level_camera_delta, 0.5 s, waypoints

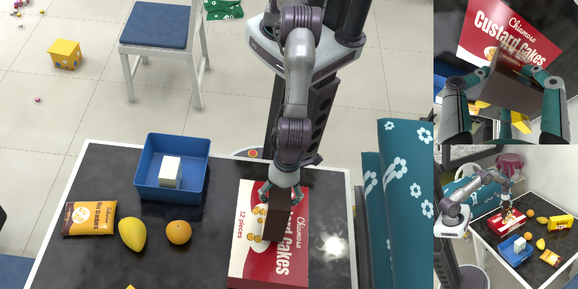R 170 916 586, 0 100 -1, -12 -1 -99, 56, tips 0 -33 122, 30 17 123, -31 18 123. Camera 1141, 1 78 63, 100 -2 0

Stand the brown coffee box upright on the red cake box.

R499516499500500500486t500515496i472486489m528486489
